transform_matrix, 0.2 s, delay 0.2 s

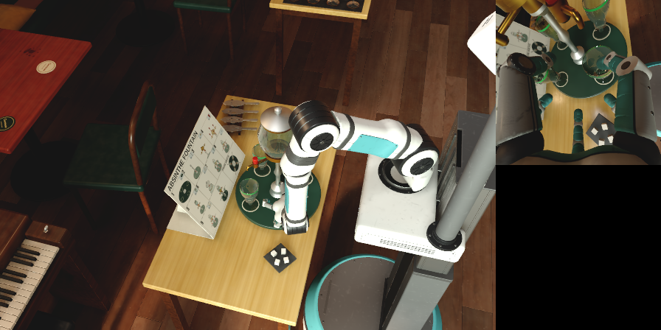R 413 7 183, 28 -68 -67, -33 59 -74, 103, tips 0 -65 147, 54 -18 147, 33 46 147, -34 46 146, -54 -18 147. Base. Camera 204 952 1609, 21 -59 -78, -96 -27 -5
matrix: -0.900 -0.332 0.283 0.413 -0.433 0.587 -0.684 0.007 0.061 -0.738 -0.672 0.183; gripper: 0.103; thumb: 0.000 -0.065 0.147; index: 0.054 -0.018 0.147; middle: 0.033 0.046 0.147; ring: -0.034 0.046 0.146; little: -0.054 -0.018 0.147
base: 0.000 0.000 0.000

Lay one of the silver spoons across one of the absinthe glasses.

matrix: -0.930 -0.335 0.150 0.499 -0.344 0.657 -0.670 0.004 0.126 -0.675 -0.727 0.249; index: 0.055 -0.018 0.147
